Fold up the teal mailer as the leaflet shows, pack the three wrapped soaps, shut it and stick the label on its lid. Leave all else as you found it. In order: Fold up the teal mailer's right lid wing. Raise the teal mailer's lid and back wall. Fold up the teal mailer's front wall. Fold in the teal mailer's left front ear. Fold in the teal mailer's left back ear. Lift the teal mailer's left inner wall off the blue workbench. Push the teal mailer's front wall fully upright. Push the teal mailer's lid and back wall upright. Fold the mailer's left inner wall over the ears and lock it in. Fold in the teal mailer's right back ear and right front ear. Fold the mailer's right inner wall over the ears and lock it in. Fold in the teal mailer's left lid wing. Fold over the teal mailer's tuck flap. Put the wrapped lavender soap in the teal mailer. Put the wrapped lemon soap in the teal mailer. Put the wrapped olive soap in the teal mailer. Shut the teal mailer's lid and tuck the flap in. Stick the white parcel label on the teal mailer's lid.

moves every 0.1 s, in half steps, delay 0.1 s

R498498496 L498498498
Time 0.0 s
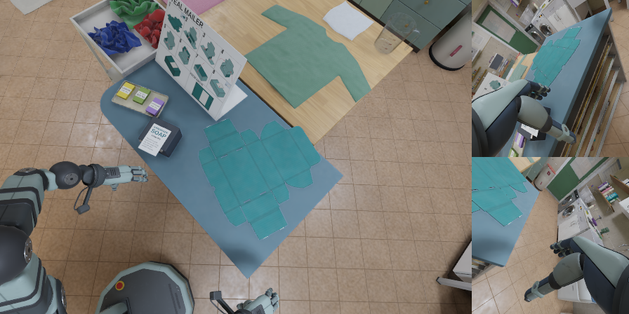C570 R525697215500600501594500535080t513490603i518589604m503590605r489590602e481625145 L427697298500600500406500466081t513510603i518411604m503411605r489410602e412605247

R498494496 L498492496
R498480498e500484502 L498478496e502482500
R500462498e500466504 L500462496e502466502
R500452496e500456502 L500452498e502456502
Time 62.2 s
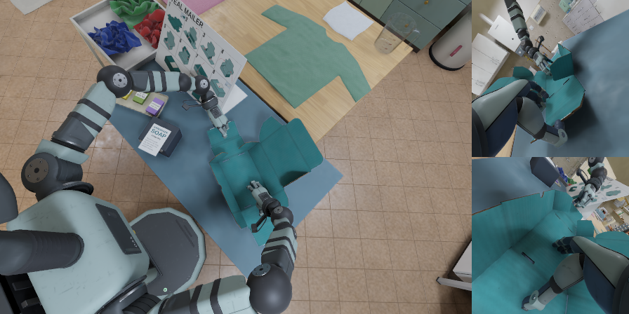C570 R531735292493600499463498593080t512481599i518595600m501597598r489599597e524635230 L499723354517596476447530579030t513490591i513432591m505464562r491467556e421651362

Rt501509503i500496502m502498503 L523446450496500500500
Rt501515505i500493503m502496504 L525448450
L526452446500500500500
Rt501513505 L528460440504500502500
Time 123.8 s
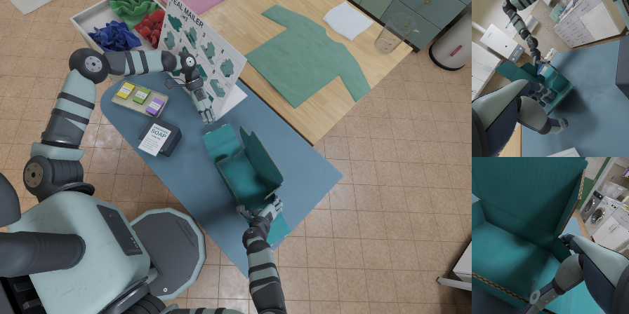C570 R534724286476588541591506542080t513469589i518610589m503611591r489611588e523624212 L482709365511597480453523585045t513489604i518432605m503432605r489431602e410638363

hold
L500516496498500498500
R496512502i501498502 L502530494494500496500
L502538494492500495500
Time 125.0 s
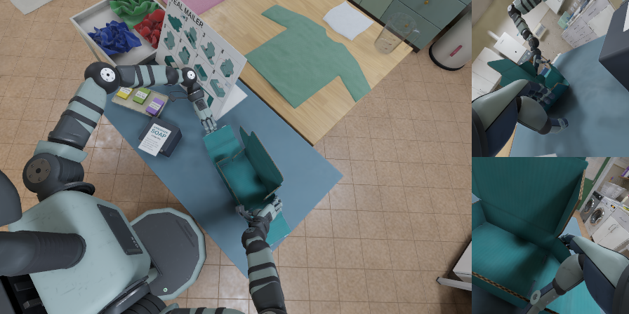C570 R534723286477588541591505541080t512469589i517611589m503611591r489611588e523624212 L484724361519592467455538581044t513489604i518432605m503433605r489431602e412655365

Rt496508505 L517472463494500496500
Ri501495503 L519466459496500496500m500497501
L521468458496500498500
L521474458494500498500
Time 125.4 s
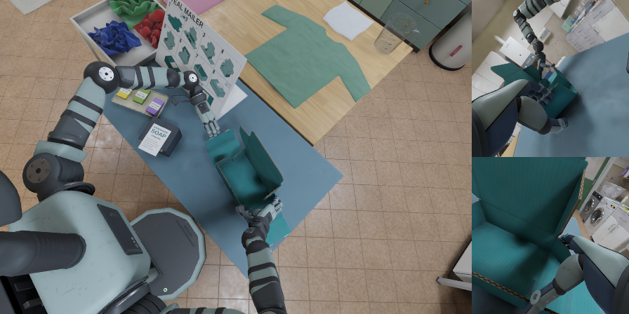C570 R534724286477588541591505541080t513469588i518610590m503611591r489611588e523624212 L488719354522590463456543579044t513489604i518432605m503433605r489431602e411652365

Rt495508506 L525478456494500496500m500498500e506502500
L525484452e504504500
L525488452496500498500e514502497
L523492454e518500495
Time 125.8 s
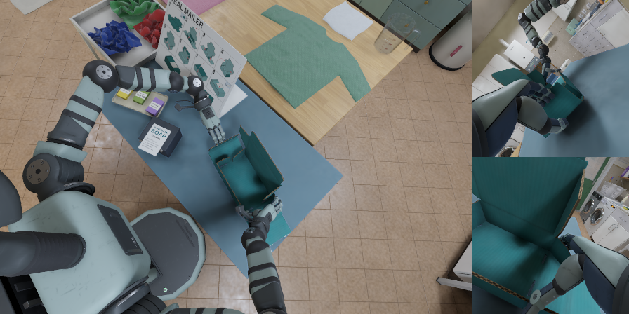C570 R534724286477588541591505541080t513469589i518610590m503611591r489611588e523624212 L493714344523589460457547577045t513489604i518432605m503430605r489431602e412652365

L523494458
L521498460m500501500
L519502463
L519506463
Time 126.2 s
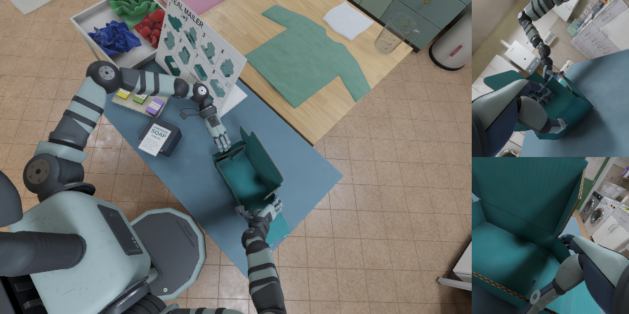C570 R534723286477588541591505541080t513469589i518610590m503611591r489611588e522624212 L499713335523588458457548577045t513489604i518432605m503431605r489431602e415651364

L517510463502500502500
L518516465506500502500
L516522469508500503500
Rt496508506 L512528475508500505500
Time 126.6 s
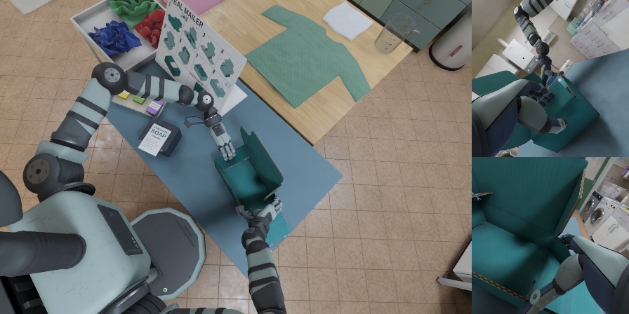C570 R534724286477588541591505541080t513469589i518610589m503611591r489611588e522624212 L503716328522589461456545578044t513489604i518432605m503432605r489431602e420651362

L509530479510500505500
R494512500 L507532483513500507500
Ri500495503 L505528490513500507500
L502520496
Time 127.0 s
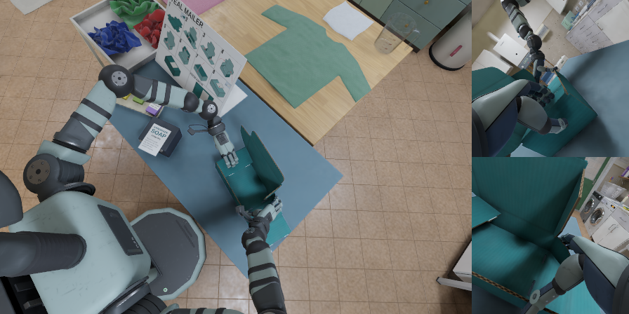C570 R534724285477588541591505541080t513469589i518610589m503611591r489611588e522624212 L504722325518593467455538581045t513489604i518432605m503431605r489431602e425650360

L500508498504500502500
Ri499495504 L498502500
Rt496508505
L498502500t500498501r500502500
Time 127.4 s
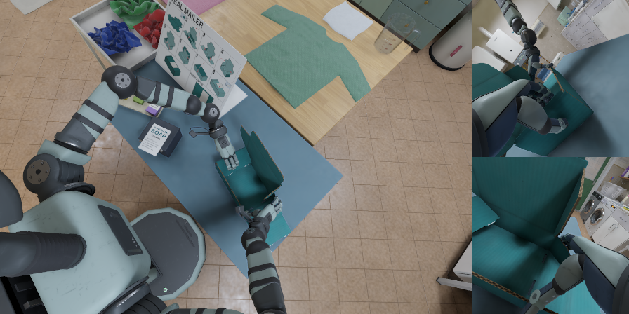C570 R534724285477588541591505541080t513469589i518611589m503611591r489611588e522624212 L504723324517594470454535582045t513489604i518432605m503432605r489431602e426650359

L498512502508500503500t500495500r500505500
L498522504517500509500r500505500
L500524504519500511500t500495500r500505500
L500522504519500511500t500496500r500499500
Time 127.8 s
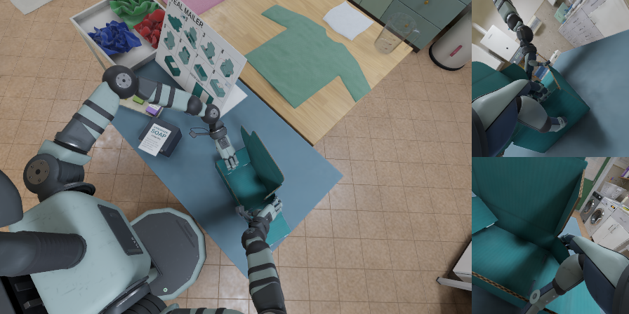C570 R534724285477588541591505541080t513469588i518610590m503611591r489611588e523624212 L504726325513596477453527584041t513485604i518432605m503432605r489435602e429647357

Rt496508506 L498520504517500509500
L496514504513500507500t499497500r500498500
Rt497508506 L496506504508500505500t499497500
L496500504t500497500
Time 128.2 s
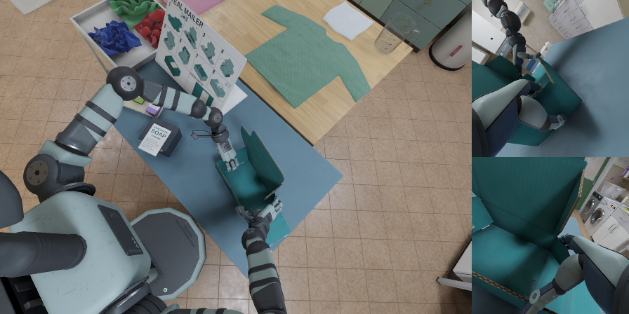C570 R534724285477588541591505541080t514469588i518610590m503611591r489611588e523624212 L504730326507599487452515586037t513481604i518432605m503432605r489434602e432645355

L496496504t500497500
L496494506502500500500t500497500
L496494506t500497500
L496494504t500497500r500501500
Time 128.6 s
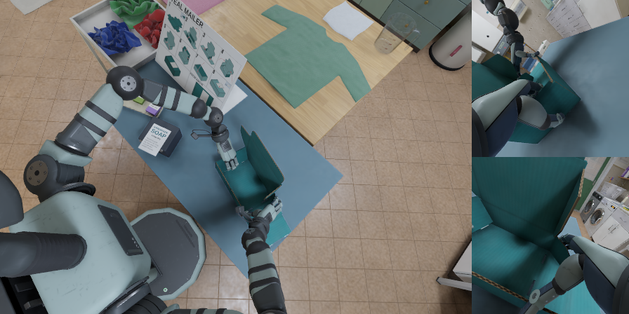C570 R534724285477588541591505542080t515468588i518610590m503611591r489611588e523624212 L504729327507599489452513587034t513478604i518431606m503431605r489433602e432644355

Ri499495503 L496492502t500497500r500501500
L498492502r500501500
L498492504t500498500
L498494504500500500500t500498500
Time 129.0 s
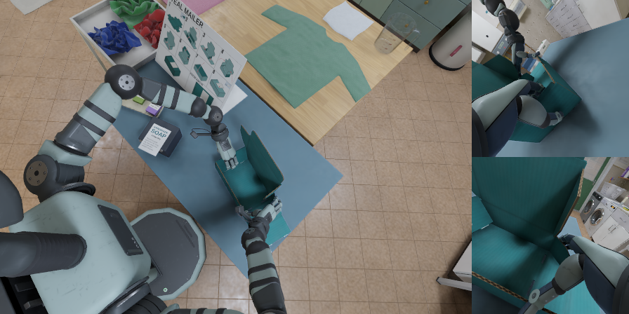C570 R533724285477588541591504541080t515468588i518610590m503611591r489611588e523624212 L503728328506599489452513587031t513474604i518431606m503431605r489432603e431643355

L496494502e496504504
L496494502t500498500
Ri499496502 Lt500498500i500501500
Rt495509506 Lt500498500i500501500
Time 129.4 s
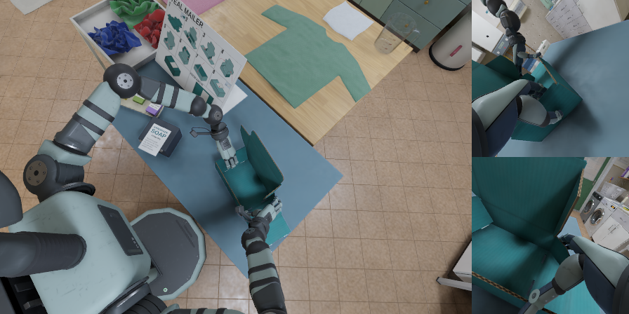C570 R533724285477588541591504542080t515468588i518610590m503611591r489611588e523624212 L503727328506599489452513587029t513472604i518431606m503431605r489432603e430643356

Lt500497500i500500499
Li500500499
L498498502t500497500
L498496502t500496498i500504500m500502499
Rt495509507 L498494500t501483493i500512500m500507499r500503499
L496492500t503473485i499519497m500511497r501506499
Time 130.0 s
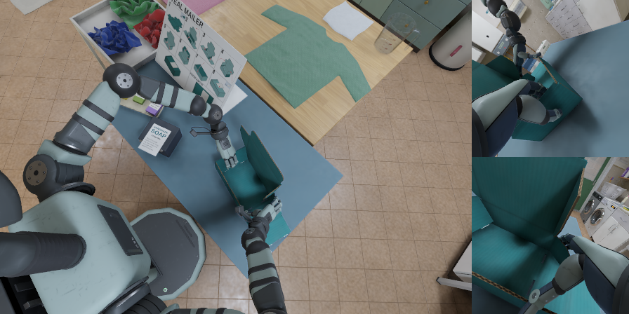C570 R533724285477588541591505542080t515468588i518610589m503611591r489611588e523624212 L503727328506599489452513587025t513469604i518431605m503431605r489432603e430642356

Lt504471483i499520496m500511497r501507499
Ri499496503 L498494500m500511497r501506499
L500496500500500500500t504475486i500519496r500506499
Lr500506499
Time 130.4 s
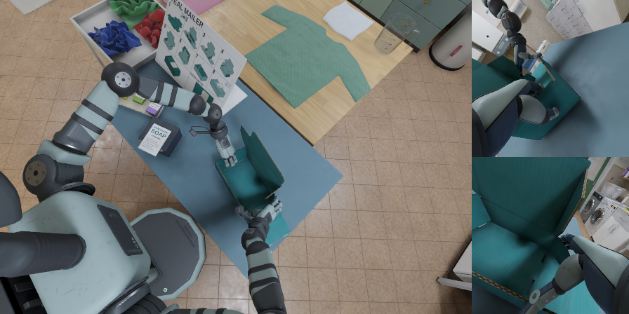C570 R533724285476588541591505542080t514469589i517610589m503611591r489611588e523624212 L502726329506599489452513587017t513464602i517435605m503435604r490435602e430642356

Lm501509498r500506499
Lr500506499
L500496500
L500494500
hold
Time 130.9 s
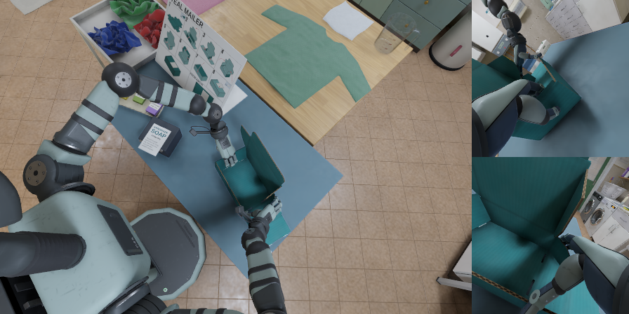C570 R533724285476588541591505542080t514469589i517610589m503611591r489611588e523624212 L503726329506599489452512587016t513464602i518436605m504435605r489436602e430642356

L498492500
hold
Ri500496504
L500496500
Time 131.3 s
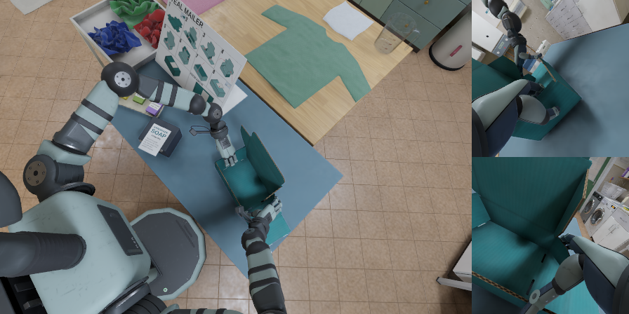C570 R533723285477588541591505542080t514469589i518611590m503611591r489611588e523624212 L502725328506599489452512587016t513464602i518436605m504435605r489436602e430641356

hold
hold
Ri500495503 L500494500
Rt496509506 L498492500
hold
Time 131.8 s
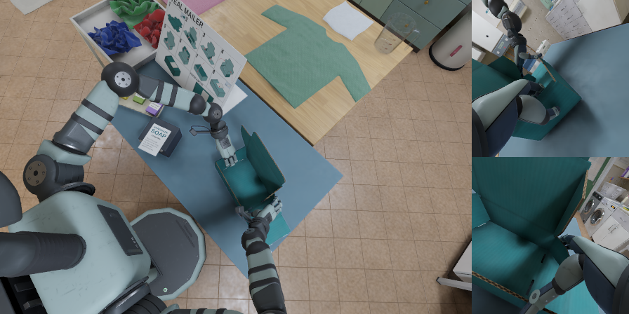C570 R533723285477588541591505541080t514469589i518610590m503611591r489611588e523624212 L503725329506599489452512587016t513465602i518436605m504435605r489436602e430641356

Ri500495503 L498492500
hold
L500494500
Lt503476487
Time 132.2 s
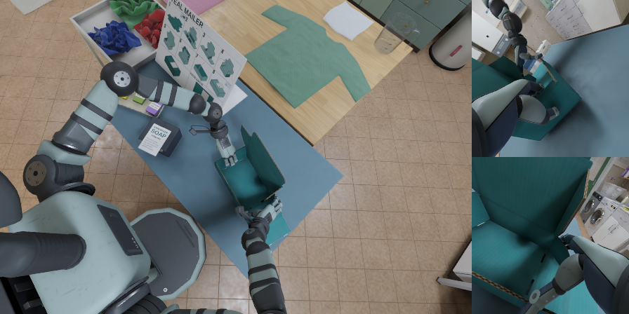C570 R533723285477588541591505542080t514468588i518610590m503611591r489611588e523624212 L503724328506599489452512587016t513465602i518436605m504436605r489436602e430641356

hold
Lt503478489i499516496m500507498r500505499
R496512502t496510507 L498502500t502486494i499511498m500504499r500503499
R496512502500502498500 L498508500t501492497i499507498m500502499r500503500
R496510502498502500500 L498510502498498498500t501495498i500504499m500501499
R496508502498500500500 L498510502496498498500t500496499i500503500m499500500r500502500
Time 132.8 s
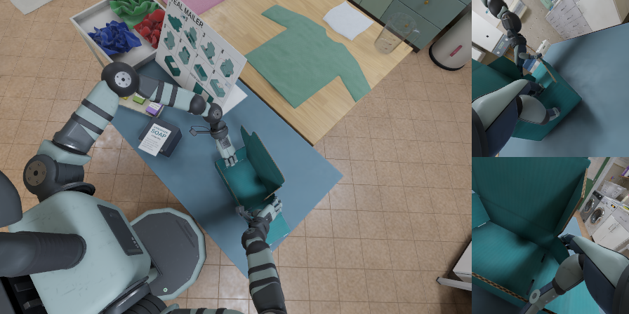C570 R533724285475588540591507541080t514469589i518610590m503611591r489611588e522624212 L503726329507599488452513586019t513467603i518435605m504435605r489436602e430642356

R496506500500500500500 L496512500496500498500t500498499i500502500
R496506500500500500500 L496514500t500499500i500501500
R498506500500500500500t497508506i498496503 L498514500498500498500m501500500
R498504500500500500500 L496516500t500499500i500500499r500501500
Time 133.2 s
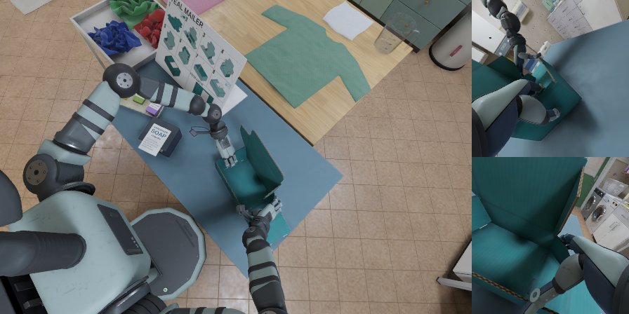C570 R533724285474588540591508541080t514471590i518610590m503611591r489611588e522624213 L503728329508599487452516586021t513468603i518435605m503434605r489436602e430644356

Rt497506505 L496518502498500500500m500499500
Ri498495503 L496522502t500499500
R498506500500500500500t498505504 L496522502498498500500i500500501
Rt498505503 L496522502498498500500r500501500
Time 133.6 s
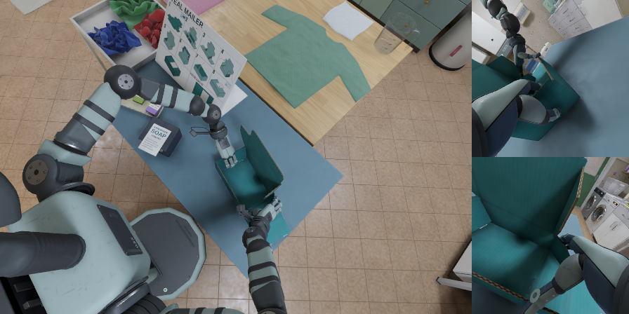C570 R533723286474588540591509541080t513470591i518610590m503611591r489611588e522623213 L503730329510598485453518586023t513468604i518433605m503433605r489435602e430646357

L494522502t500499500
Rt498504503 L494522502498500502500r500501500
Rt498504503 Lt501500500
Ri498495503 Lr501501500
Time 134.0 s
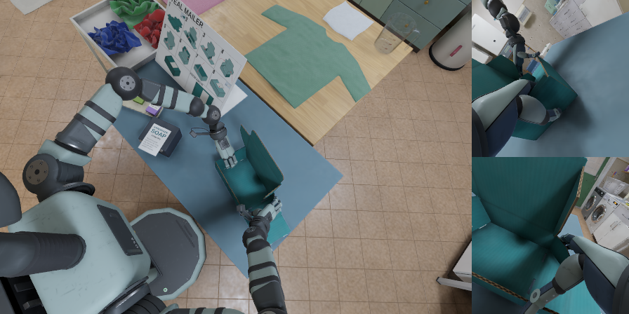C570 R533724286474588540591508541080t513470590i518610590m503611591r489611588e522624213 L503732329511598483453520586024t513469604i518432605m503432605r490433602e430648357

Rt498504502
Lt500499500
Rt498503502 Lt500498499i500503499
L494512500t500496499i500504500m500502500
L494514500502498504500
L494516500i500504500r500502500
Rt499502502 L494516500504500504500
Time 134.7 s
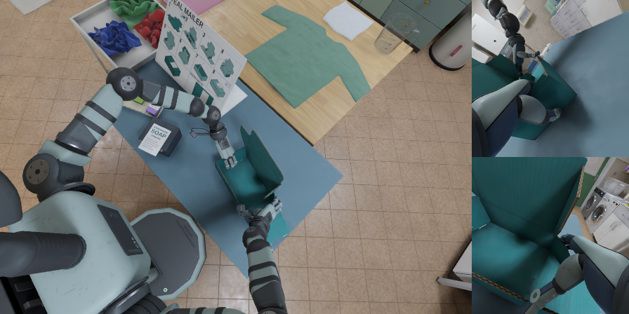C570 R533724286474588540591508541080t513470590i518610590m503611591r489611588e522624213 L503732329510598483453520586023t513468604i518433605m503432605r490433602e430649357

Rt499502501 L496518500504500504500
Ri499496503 L496520498
Rt499502501 L496520498504498506500
L496520498
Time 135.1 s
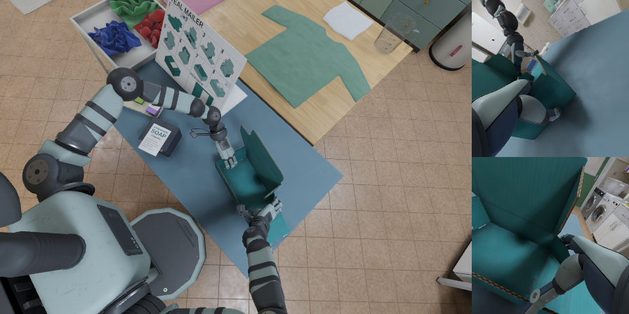C570 R533724286474588540591508541080t514470589i518610589m503611591r489611588e522624213 L503733329510598485452518586022t513467604i518433605m503433605r490433602e431648357

Rt500501501
hold
hold
L494510498
